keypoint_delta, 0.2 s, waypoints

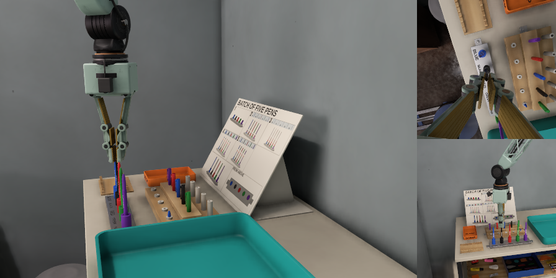R -252 264 1052, 0 100 0, 100 0 -8, 8. Camera 1223, 0 21 98, 100 1 0

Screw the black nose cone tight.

R500500500493500502508500500
